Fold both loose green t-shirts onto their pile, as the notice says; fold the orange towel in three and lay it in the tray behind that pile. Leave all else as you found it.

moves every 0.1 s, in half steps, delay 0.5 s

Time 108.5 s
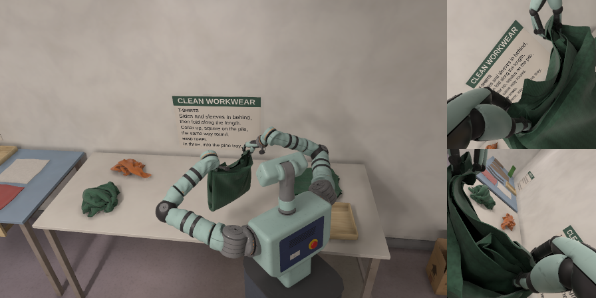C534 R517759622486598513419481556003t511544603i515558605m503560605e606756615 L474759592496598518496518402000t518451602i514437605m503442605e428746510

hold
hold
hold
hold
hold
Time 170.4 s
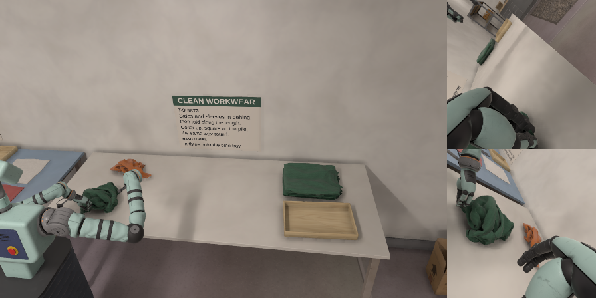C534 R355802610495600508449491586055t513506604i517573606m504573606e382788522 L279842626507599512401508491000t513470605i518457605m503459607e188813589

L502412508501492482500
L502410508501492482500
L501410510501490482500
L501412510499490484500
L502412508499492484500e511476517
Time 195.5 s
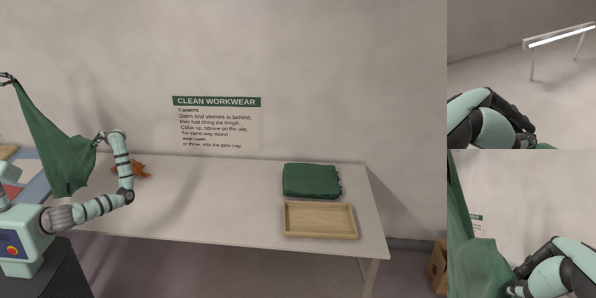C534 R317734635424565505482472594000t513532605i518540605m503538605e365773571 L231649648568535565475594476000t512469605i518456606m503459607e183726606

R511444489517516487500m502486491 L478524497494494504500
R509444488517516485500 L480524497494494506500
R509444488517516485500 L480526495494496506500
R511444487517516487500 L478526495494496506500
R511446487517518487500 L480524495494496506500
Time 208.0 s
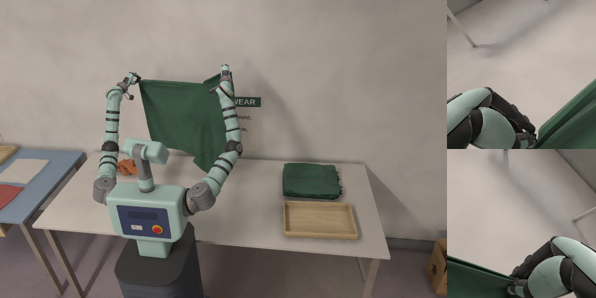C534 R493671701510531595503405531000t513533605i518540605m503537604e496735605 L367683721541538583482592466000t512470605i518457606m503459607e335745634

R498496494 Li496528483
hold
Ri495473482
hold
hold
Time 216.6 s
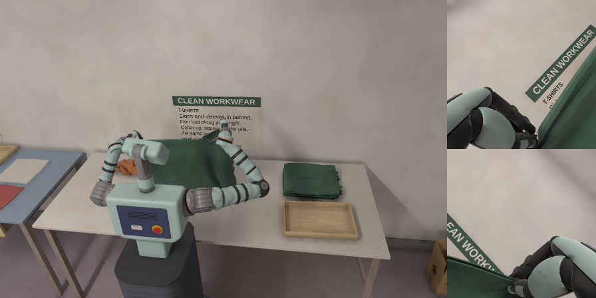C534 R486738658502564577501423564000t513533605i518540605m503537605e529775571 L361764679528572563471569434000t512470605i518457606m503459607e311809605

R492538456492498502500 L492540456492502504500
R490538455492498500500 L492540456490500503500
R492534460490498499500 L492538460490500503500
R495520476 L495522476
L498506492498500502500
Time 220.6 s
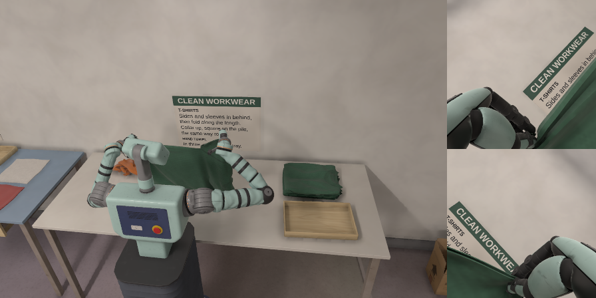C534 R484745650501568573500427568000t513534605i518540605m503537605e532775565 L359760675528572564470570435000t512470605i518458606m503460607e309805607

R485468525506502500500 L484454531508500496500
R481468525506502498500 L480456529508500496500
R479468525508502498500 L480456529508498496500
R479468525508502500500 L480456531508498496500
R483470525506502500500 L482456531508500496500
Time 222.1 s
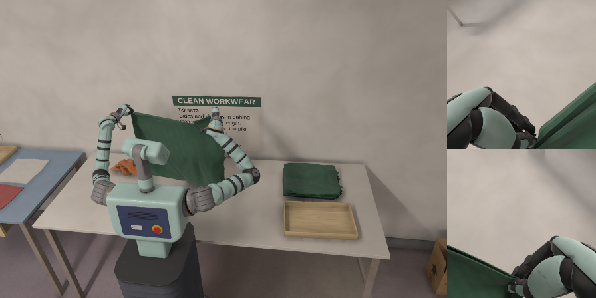C534 R475721674505555584503416555000t513534605i518540605m503537605e516766593 L350724704534553578478585452000t512470605i518457606m503459607e315781625

R466502502 L466520502498498502500
R468502502 L468520502498498502500
R468502502 L468518502496500502500
R470502502498498500500 L470516500
R484500499 L482510499
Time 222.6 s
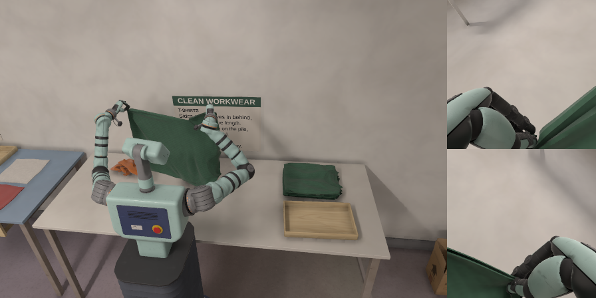C534 R468719677506553584503415553000t513534605i518540605m503537605e511766598 L343723709535552578479585453000t512470605i518457606m503459607e314780625

R496498496
hold
hold
hold
hold
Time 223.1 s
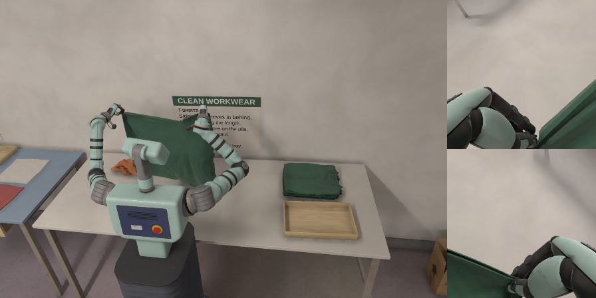C534 R458721679506554584503416554000t513534605i518540605m503537605e504766603 L334730710534555577478584450000t512470605i518457606m503459607e309783621

R502496498
hold
hold
hold
hold
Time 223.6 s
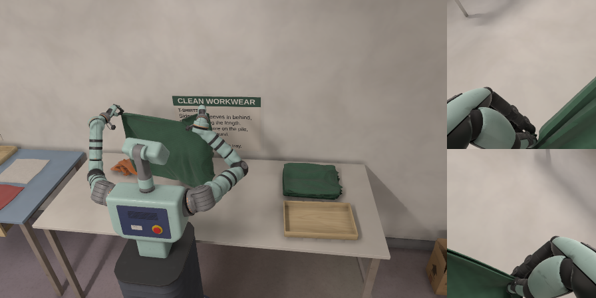C534 R458721679506555584503416554000t513534605i518540605m503537605e504766603 L333730710534555577478584450000t512470605i518457606m503459607e309783621

R502496496
hold
hold
hold
hold
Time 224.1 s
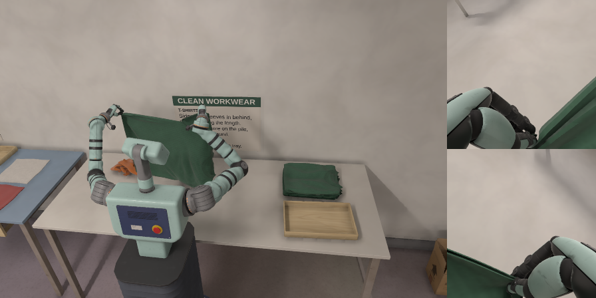C534 R458721679506555584503416554000t513534605i518540605m503537605e504766603 L333730710534555577478584450000t512470605i518457606m503459607e309783621

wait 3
R500512492498500500500 L498510492498500502500
R499526488496500502500 L497524488494500504500
R497530486494500502500 L497528486494500504500
R497528484492500500500 L497528484494500504500
R497530476490500499500 L495532476494500504500
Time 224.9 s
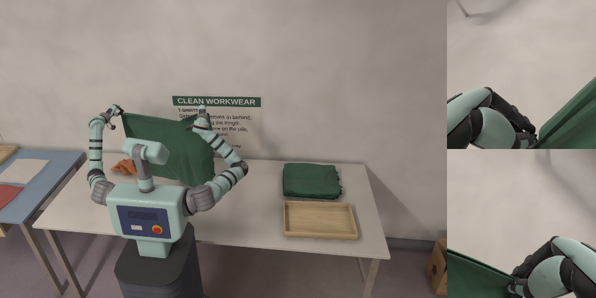C534 R458721679506555584503416554000t513534605i518540605m503537605e504766603 L333730710534555577478584450000t512470605i518457606m503459607e309783621

R496532468488500501500 L494532466492500504500
R496532464488500501500 L494530460492500504500
R494530464488498501500 L494532460492500504500e487526473
R494532464486498501500 L494532460492502504500
R496532464486498501500 L494532462490502503500
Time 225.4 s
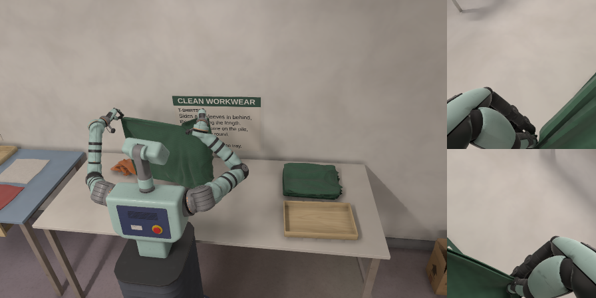C534 R457728677506558581503419558000t513534605i518540605m503537605e505770602 L332736708533559574476581446000t512470605i518457606m503459607e306786618

R496534464486498499500 L494534462490500503500
R496532466488500499500e506510492 L494532462492500504500
R496532466488500501500 L494532462492500506500
R496532464486498501500 L494532462490500503500
R494532464486498501500 L494532462490502503500
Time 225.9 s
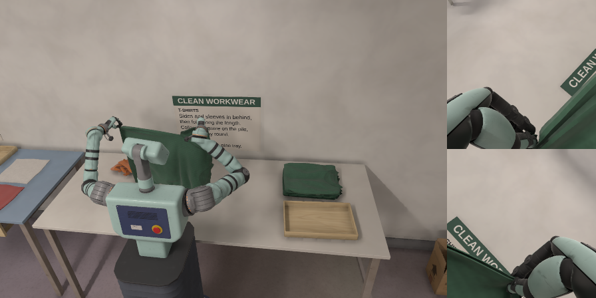C534 R455739667504568573503427568000t513534605i518540605m503537605e506776599 L330747697530566569473575440000t512470605i518457606m503459607e300794609

R496532464486498501500 L496532462492502504500
R496532464486498501500 L496532462492500506500e490520467
R496532464486500499500 L494532460492500506500e492520468
R496534466486500499500 L494532462490500503500e488516465
R496530468488498501500 L494530466490500503500e488514467
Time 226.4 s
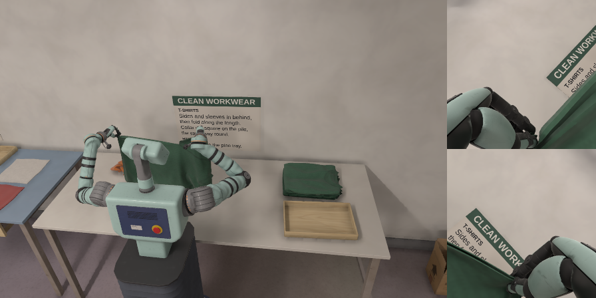C534 R454748658503575566503434575000t513535605i518540605m503537605e507779598 L328757688528572564471570434000t512470605i518458606m503459607e295798601

R497516478 L497518478e491508479
R501504490496500500500 L501504490
hold
hold
hold
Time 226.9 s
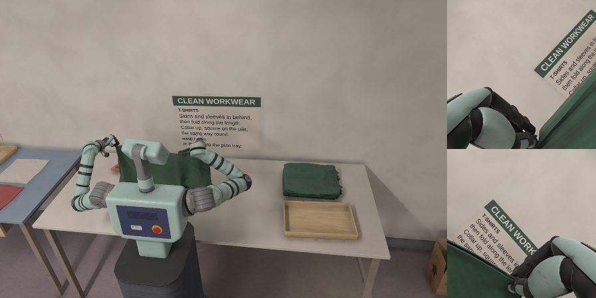C534 R452758649502583556502444583000t513535605i518540605m503537605e508782595 L326767677525577558469563429000t512470605i518458606m503460607e292803591

hold
hold
hold
hold
hold
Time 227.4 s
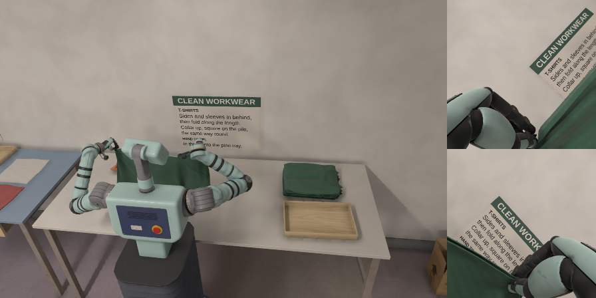C534 R452761646501585553501447585000t513535605i518540605m503537605e509782595 L326770675525579556468561428000t512470605i518458606m503460606e291804589

hold
hold
hold
hold
hold
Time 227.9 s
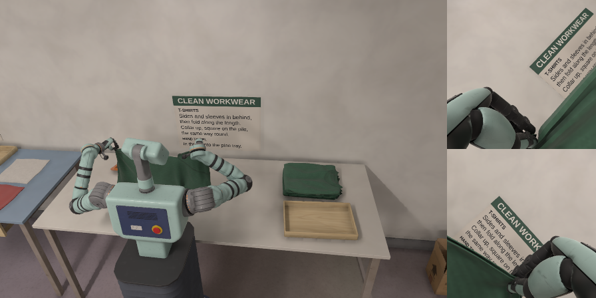C534 R452761646501585553501447585000t513535605i518540605m503537605e509782595 L326769675525579556468561428000t512470605i518458606m503460606e291804589

hold
R507470514506500500500 L507470514504500498500
R514444531514502499500 L516444533510500497500
R518438537518502499500 L518436541512500495500
R520438537518502499500 L518436539512500495500
R520436535518502499500 L518436537512500495500e525476551
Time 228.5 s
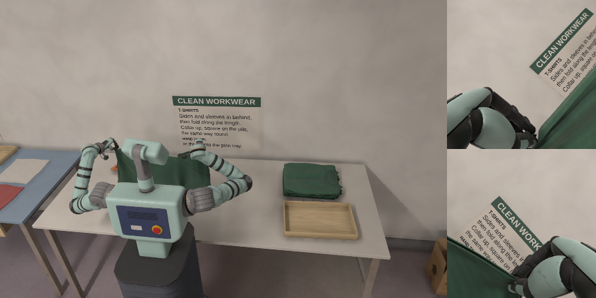C534 R452761646501585553501447585000t513535605i518541605m503537605e509782595 L326769675525579556468561428000t512470605i518458606m503460606e291804589

R518436535518502499500 L520436537512500495500e531476554
R516436535518502501500 L520436537512500495500
R516438535518502501500 L518436537512500495500
R518436535518502499500 L518436539512498495500
R518436535518502499500 L518436539512498495500
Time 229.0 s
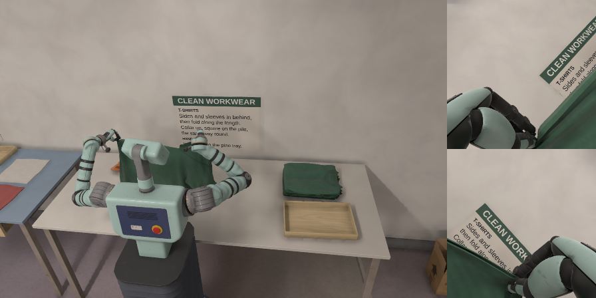C534 R456747656503577563502437577000t513534605i518540605m503537605e508777598 L330755685528573563470569434000t512470605i518458606m503460607e294796602

R518438535518502499500 L518436537514500495500
R518438535518502499500 L518436537514500495500
R518436535518502499500 L518436537512498495500e542466540
R518438533518502501500 L520436535512498495500
R528440530516502501500 L528438532512498497500
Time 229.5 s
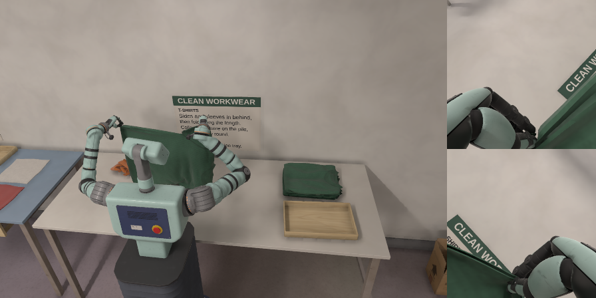C534 R459731666504568573503427568000t513534605i518540605m503537605e507771600 L334740695531565569474576440000t512470605i518458606m503459607e300789612

R539442524514502499500 L539440524512498497500
R543444520514502499500 L543440520512498497500
R545446518512502499500 L543440518510498495500
R543444518512502499500 L543440520510498495500
R541446520512504499500 L543440520512498497500
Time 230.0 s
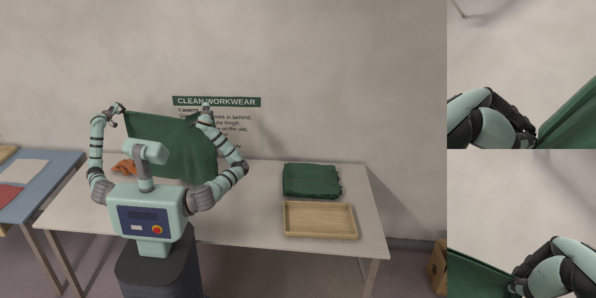C534 R465713678506555583504417555000t513534605i518540605m503537605e505762603 L340722708534555576478583450000t512470605i518457606m503459607e311776625

R541446522512504499500 L541442520512498497500
R541444522512502499500 L541442520510498497500
R541444520512502499500 L541442520510496497500
R543444518512504499500 L543442520510496495500
R543444518512504499500 L543440520512498495500
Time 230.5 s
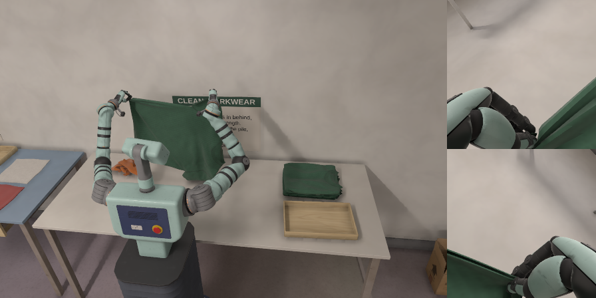C534 R476698685509546588504411546000t513534605i518540605m503536604e506754603 L352706716535547581482588457000t512470605i518457606m503459607e322765631

R541444520512504499500 L541440520512498497500
R541444520510504499500 L541442520510498497500
R539444520510502499500 L539442520510498495500
R539444522512502499500 L539442520510496495500
R537450520512504501500 L537446518510496497500
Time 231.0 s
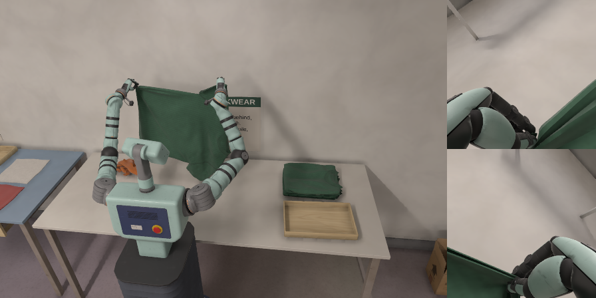C534 R487685692511538592504407538000t514534605i518541605m503536604e505747603 L362692722535539585485592464000t512470605i518457606m503459607e332755634

R524468509 L522464509
hold
L496496494502500498500
hold
L496500496
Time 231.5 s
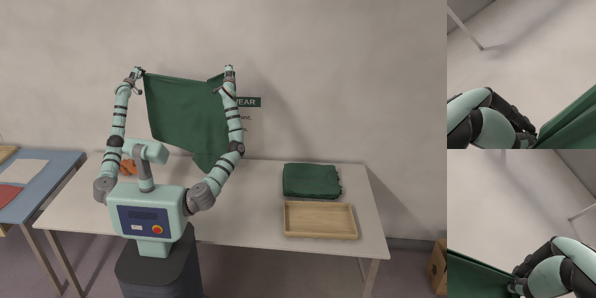C534 R500668700514528595504404528000t514534605i518541605m504536604e498732603 L375675730535528589490596474000t512470605i518457606m503459607e346732632

hold
hold
hold
hold
R496496494
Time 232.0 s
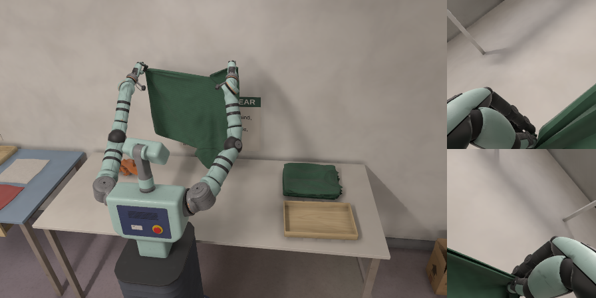C534 R502666701515526595504403526000t514534605i518541605m504536604e497730603 L377672731535526590490597476000t512470605i518457606m503459607e348729631

R494496494
hold
hold
hold
hold
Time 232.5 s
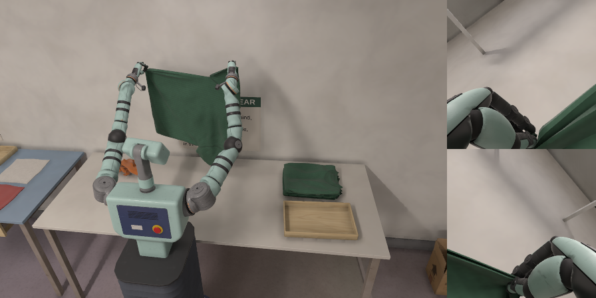C534 R502666701515526595504403526000t514534605i518541605m503536604e497730603 L377672732535526590490597476000t512470605i518457606m503459607e348729631

hold
hold
hold
hold
hold
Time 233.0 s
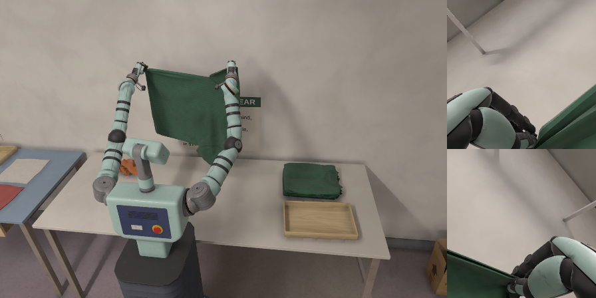C534 R501666701515526595504404526000t514534605i518541605m503536604e497730603 L377672732535526590490597476000t512470605i518457606m503459607e348729631

hold
hold
hold
hold
hold
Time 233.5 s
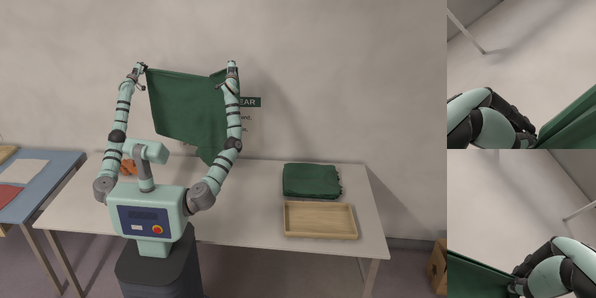C534 R501666701515526595504403526000t514534605i518541605m503536604e497730603 L377672732535526590490597476000t512470605i518457606m503459607e348729631

hold
hold
hold
hold
hold
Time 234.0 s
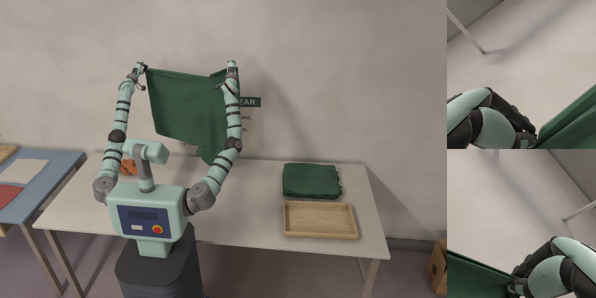C534 R501666701515526595504403526000t514534605i518541605m503536604e497730603 L377672732535526590490597476000t512470605i518457606m503459607e348729631

hold
hold
hold
hold
hold
